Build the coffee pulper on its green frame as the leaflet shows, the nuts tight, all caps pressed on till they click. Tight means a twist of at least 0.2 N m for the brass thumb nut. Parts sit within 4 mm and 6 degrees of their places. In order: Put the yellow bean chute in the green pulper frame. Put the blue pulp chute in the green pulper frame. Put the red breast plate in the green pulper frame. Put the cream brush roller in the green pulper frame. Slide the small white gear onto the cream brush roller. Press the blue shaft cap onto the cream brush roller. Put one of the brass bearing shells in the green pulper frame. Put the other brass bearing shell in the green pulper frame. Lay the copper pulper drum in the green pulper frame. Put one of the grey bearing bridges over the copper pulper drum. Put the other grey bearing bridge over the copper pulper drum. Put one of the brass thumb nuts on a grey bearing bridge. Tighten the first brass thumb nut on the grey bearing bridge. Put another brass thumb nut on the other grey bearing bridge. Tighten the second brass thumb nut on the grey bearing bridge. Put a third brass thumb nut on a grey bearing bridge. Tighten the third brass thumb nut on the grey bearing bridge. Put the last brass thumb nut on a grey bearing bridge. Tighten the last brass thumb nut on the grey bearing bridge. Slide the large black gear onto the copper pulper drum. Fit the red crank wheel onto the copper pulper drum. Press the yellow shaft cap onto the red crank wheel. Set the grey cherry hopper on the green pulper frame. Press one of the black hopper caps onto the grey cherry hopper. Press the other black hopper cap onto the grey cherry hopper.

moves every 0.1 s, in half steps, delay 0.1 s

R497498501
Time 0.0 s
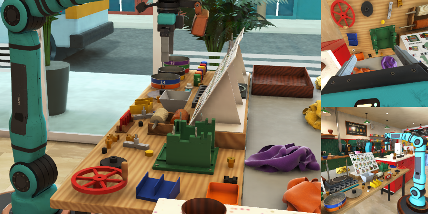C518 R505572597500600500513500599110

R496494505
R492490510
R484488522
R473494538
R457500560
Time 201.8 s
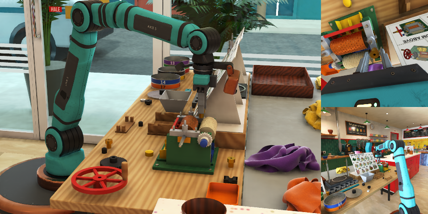C518 R534623626500600500519500598032

R497498501500576500500
R499498502500602500500
R499498502500610500500
R499498502500610500500
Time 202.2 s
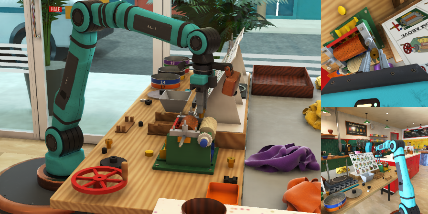C518 R534623626500600500551500586023

R499498502500604500500
R499498502500572500500
R499498502500528500510
R499498502500468500509
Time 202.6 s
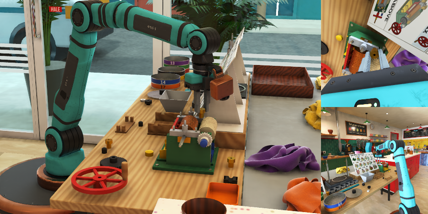C518 R534623626500600500592500540023

R499496502500428500500
R497496503500432500500
R497496503500470500468
R497496503500526500500
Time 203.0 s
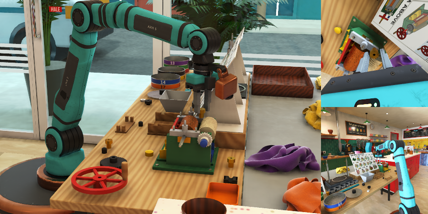C518 R534623626500600500577500564032

R499496502500562500500
R499496502500556500500
R499496502500530500500
hold
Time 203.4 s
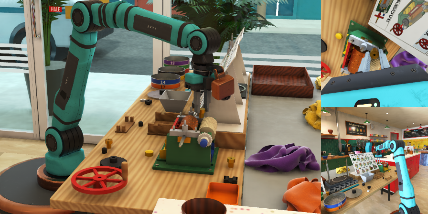C518 R534623626500600500589500545025

hold
hold
R499496504498534499500
R499496504498562499500
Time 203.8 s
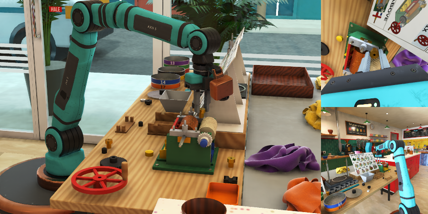C518 R534623626500600501591500542025

R499496504500558500500
R499496502500530500500
hold
hold
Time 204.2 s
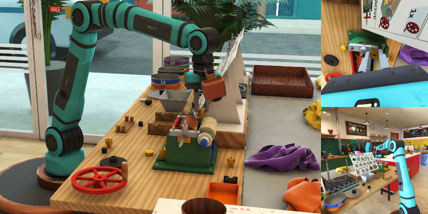C518 R534623626500600500599500513023

hold
R499498502500534500500
R499498502500562500500
R499496502500558500500
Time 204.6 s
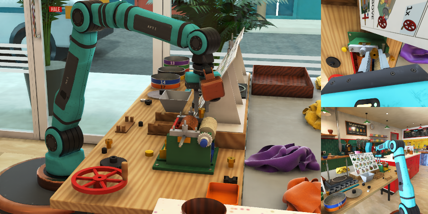C518 R534623626500600500600500503023

hold
hold
hold
R499496502498538499500
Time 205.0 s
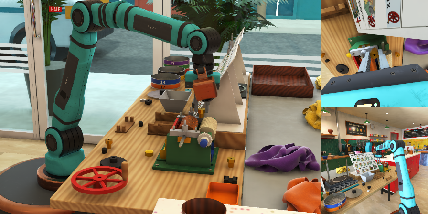C518 R534623626500600500599500485023

R499496502498564499500
R499496502500560500500
R499496502501534498500
hold
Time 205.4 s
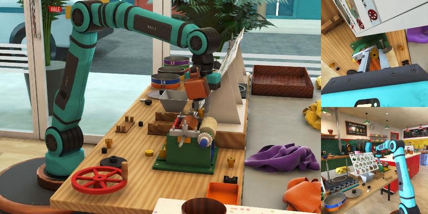C518 R534623626500600500591500458025

hold
hold
R499496502500502500510
hold
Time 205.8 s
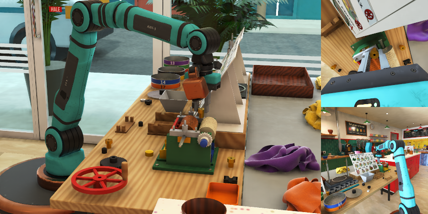C518 R534623626500600501590500456025

hold
hold
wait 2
R497474501
R497452503498496499500
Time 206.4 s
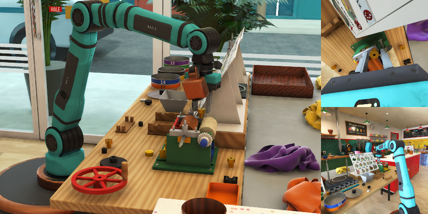C518 R534623626500600501589500455034

R497438503498484499500
R494444504500474500500
R484464503500472500500
R467482504500474500500
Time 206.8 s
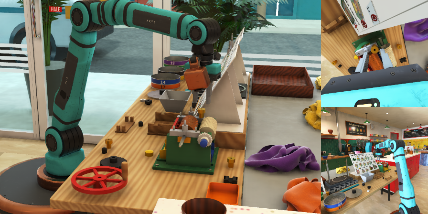C518 R534615626500600500593500463034

R443498509500470500500
R427506510500462500500
R427512510500448500500
R436514509500434500503
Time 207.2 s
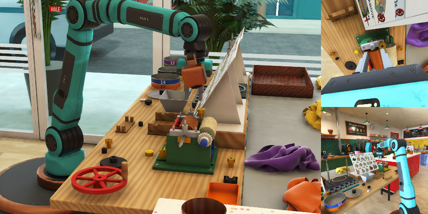C518 R525614627500600500598500482034

R439516507500426500500
R434516508498424499500
R429518511498422499500
R425520511498422499500
